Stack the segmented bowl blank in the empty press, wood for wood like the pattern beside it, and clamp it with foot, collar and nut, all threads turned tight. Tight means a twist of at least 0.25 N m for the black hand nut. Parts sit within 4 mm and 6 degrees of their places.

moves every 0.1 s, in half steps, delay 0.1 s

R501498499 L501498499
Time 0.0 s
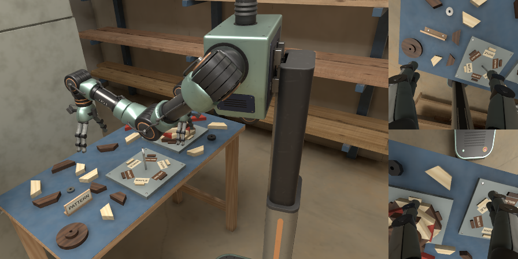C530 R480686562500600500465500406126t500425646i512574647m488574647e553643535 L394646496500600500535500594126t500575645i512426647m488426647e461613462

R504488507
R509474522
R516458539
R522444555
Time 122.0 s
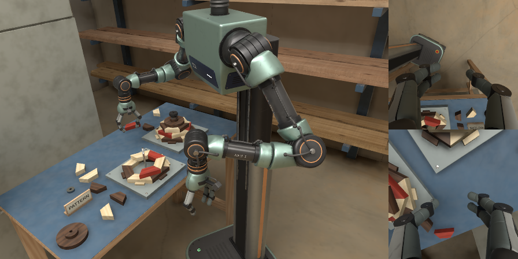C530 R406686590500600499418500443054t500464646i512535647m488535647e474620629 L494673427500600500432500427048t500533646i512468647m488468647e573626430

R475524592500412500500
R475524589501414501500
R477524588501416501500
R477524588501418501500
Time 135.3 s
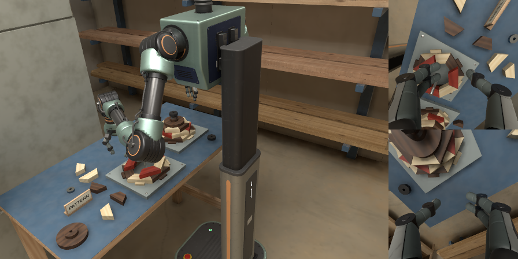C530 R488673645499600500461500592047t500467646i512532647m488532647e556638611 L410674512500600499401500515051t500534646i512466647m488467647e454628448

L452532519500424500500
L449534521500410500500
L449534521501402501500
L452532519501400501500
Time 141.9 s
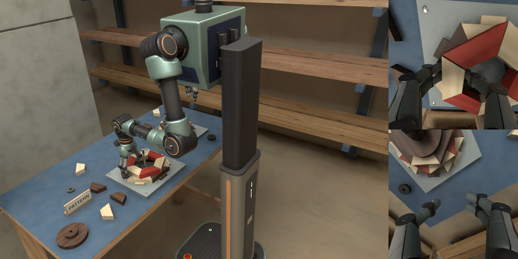C530 R488673645499600500461500592047t500467646i512532647m488532647e556638611 L418703521501600499560500580038t500528645i512473646m488473647e479639472

L501484499t500504500i500496500m500496500
L497468500i500496500
L481460503501504501500t500503500
L460462509503510503500
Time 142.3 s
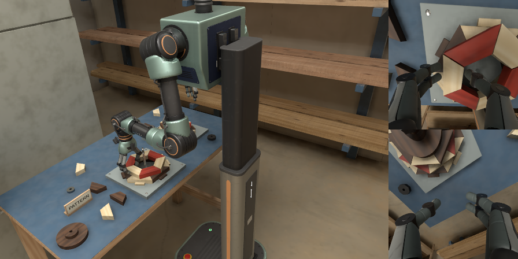C530 R488673645499600500461500592047t500467646i512532647m488532647e556638611 L416698522501600500561500579045t500531645i512469646m488469647e477640471

L427476517503520503500m500499500
L398490524504528504500
L385502528507532507500
L384510529509536508500t500504500i500496500m500496500
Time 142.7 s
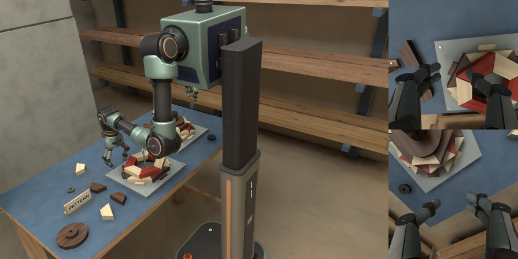C530 R488673645499600500461500592047t500467646i512532647m488532647e556638611 L396695527497600503575500566047t500532645i512468646m488469647e459641475

L386512529509540508500
L385514528509542508500
L385514528511538506500
L389514526510534505500
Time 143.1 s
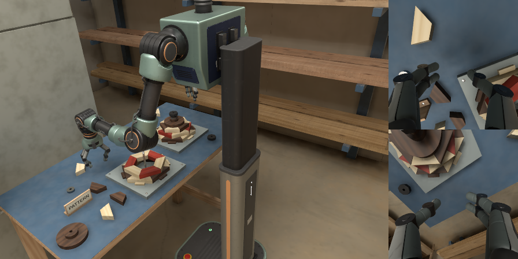C530 R488673645499600500461500592047t500467646i512532647m488532647e556638611 L370699534496599512592499540054t500536645i512465646m488465647e439638483

L405514526507526505500
L424512520505518503500
L448508514503512503500
L471504507500506503500
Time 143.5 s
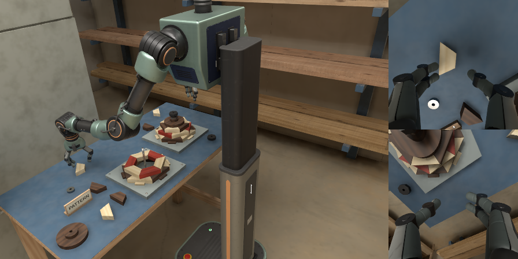C530 R488673645500600500461500592047t500467646i512532647m488532647e556638611 L352702539496599516597499525054t500536645i512465646m488465647e424631494

L489500502501502501500
hold
hold
hold
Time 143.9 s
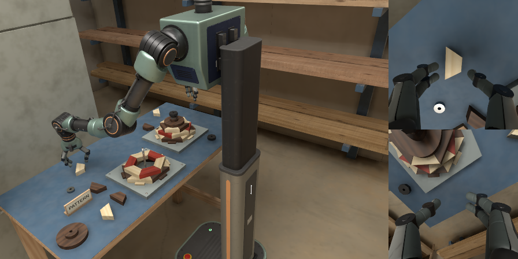C530 R488673645500600500461500592047t500467646i512532647m488532647e557638611 L350702539496598517597500524054t500536645i512465646m488465647e423630495

hold
L503512500
L504526499499502501500
L504536499
L501542499t500496500i500504500m500504500
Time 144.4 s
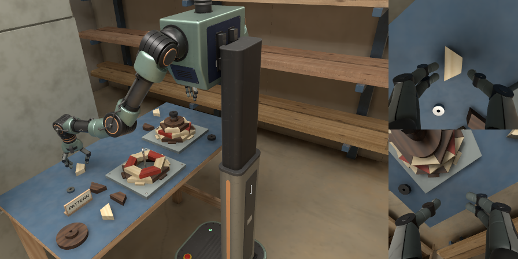C530 R488673645500600500461500592047t500467646i512532647m488532647e556638611 L350706540496599516597500524054t500536645i512465646m488465647e423630497

L501534499t500492500i500507500m500507500
L501520499t500496500i500503500m500503500
L501508499t500498500i500502500m500503500
Lt500495500i500505500m500506500
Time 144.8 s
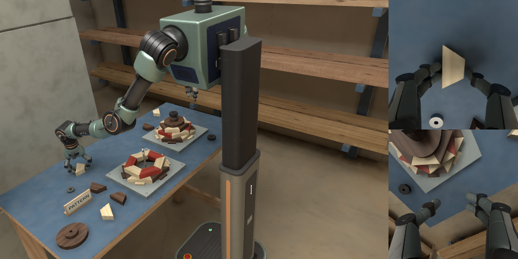C530 R488673645500600500461500592047t500467646i512532647m488532647e556638611 L350713540496599516597500524044t500531645i512469646m488469647e422629499

Lt500495500i500505500
Li500505500
Lt500499500i500501500m500502499
Lt500496499i500502500m500504499
L503496500t500492498i500504499m500506498
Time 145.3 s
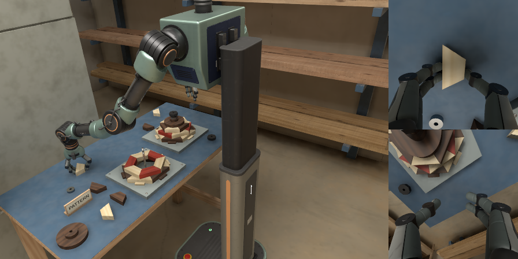C530 R488673645500600500461500592047t500467646i512532647m488532647e556638611 L350713540496599516597500524038t500528646i512473647m488473647e422629499

L507484499i500505498
L514470495t500491497i500507498m500508498
L540462488500498500500t500491498
L569462481501496499500i500506499
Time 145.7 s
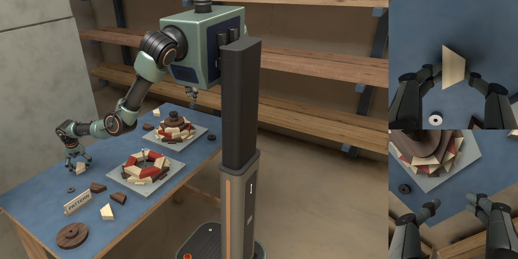C530 R488673645500600500461500592047t500467646i512532647m488532647e556638611 L352709539496599516597500524036t500527645i512474646m488474646e427633494

L592462477501494499500
L606462475500492500500
L616462474500492500500
L623464473501490499500
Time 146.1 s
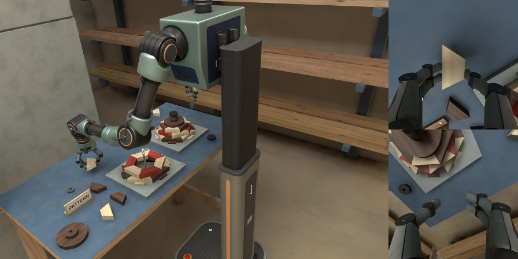C530 R488673645500600500461500592047t500467646i512532647m488532647e556638611 L373701534495599516596501529036t500527645i512474646m488474646e445639478

L628466472501490499500
L628470472500490500500
L626472473500492500500
L613476477501494499500
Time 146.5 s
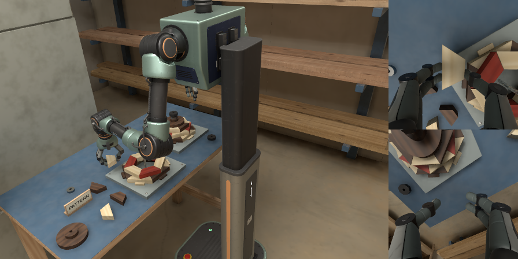C530 R488673645500600500461500592047t500467646i512532647m488532647e556638611 L401694528493598516593501536036t500527645i512474646m488474646e467638463

L589482482501496499500
L556490488
L529496493499498499500
L510498496
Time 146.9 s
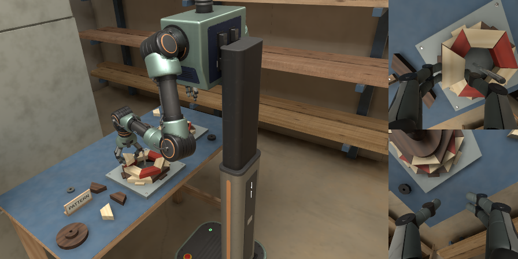C530 R488673645499600500461500592047t500467646i512532647m488532647e556638611 L418691524493598517592501538036t500527645i512474646m488474646e480635460

hold
hold
hold
hold
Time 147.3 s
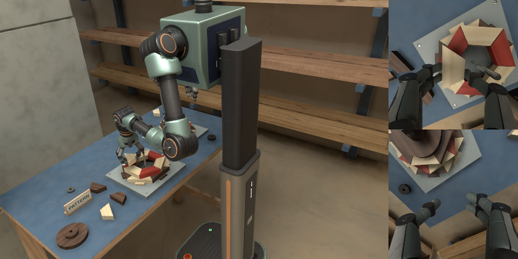C530 R488673645499600500461500592047t500467646i512532647m488532647e556638611 L418691524493598516592500539036t500527645i512474646m488474646e480635460

L501508499503502500500
L501518499506504500500
L504522499504502502500
L507520502
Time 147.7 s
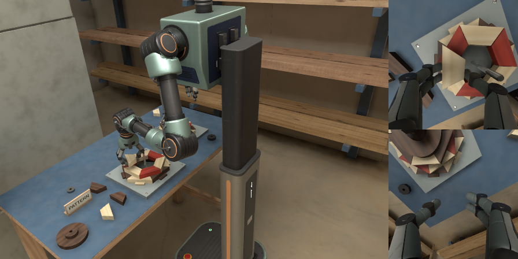C530 R488673645499600500461500592047t500467646i512532647m488532647e556638611 L418693524493598518593499537036t500527645i512474646m488474646e480634459

L510516502
L510512502
L506508500
L503504500
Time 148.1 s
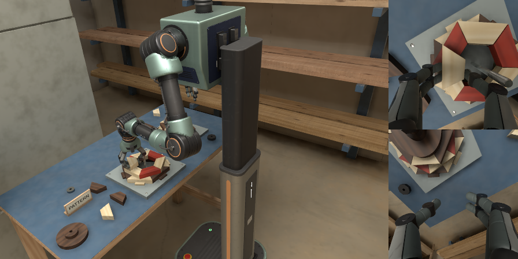C530 R488673645499600500461500592047t500467646i512532647m488532647e556638611 L420697525493598519593500538036t500527645i512474646m488474646e483635461

L501502499
hold
hold
hold
hold
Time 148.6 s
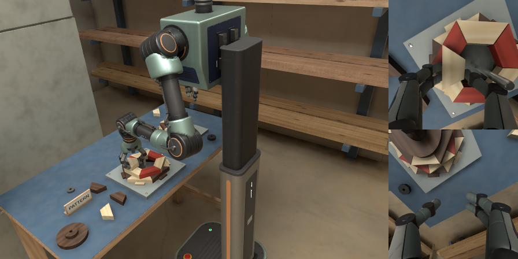C530 R488673645499600500461500592047t500467646i512532647m488532647e556638611 L420698525493598518593500538036t500527645i512474646m488474646e484635461

L500500497
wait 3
Lt500495499i500503500m500503500
Lt500501500i500501500m500501500
Lt500502500i500499500m500498500
L500498497t500503500i500497500m500497500
L501484499t500503500i500496500m500496500
